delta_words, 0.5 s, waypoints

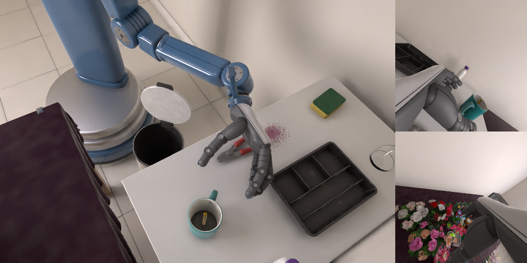R -689 391 143, 0 100 0, -25 0 -97, 136, tips 21 -15 175, 30 148 177, 6 149 178, -18 150 173, -40 147 146. L 89 653 265, -56 25 -79, -81 0 58, 115, tips 21 2 177, 30 -135 178, 6 -135 178, -18 -136 173, -38 -132 153. Camera 1547, 2 86 51, 100 -2 0

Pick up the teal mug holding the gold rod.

R right 0 tipaway 0 L left 29 down 10 near 60 close 18t500493500i500508500m500510500r500510500l499504502
